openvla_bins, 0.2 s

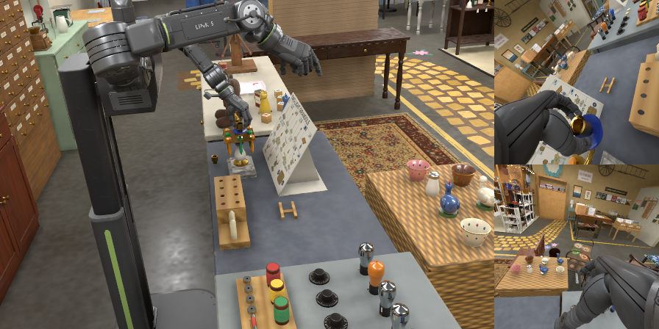R 130 -223 1145, 23 55 80, 94 10 -34, 53, tips 12 -5 104, 12 84 105, 5 37 62, -8 34 55, -18 33 50. L -29 -152 1822, 7 89 46, -89 -15 42, 35, tips 12 -15 104, 20 -63 106, 5 -63 105, -8 -34 56, -18 -32 50. Base. Camera 961, -7 -89 -46

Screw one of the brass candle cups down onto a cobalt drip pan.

128 128 128 128 128 128 167 128 128 128 128 128 128 128 128 128 128 128 128 128 128 128 128 128 129 128 128 128 107 128 127 128 128 130 128 128 129 128 128 128 128 128 128 128 128 128 128
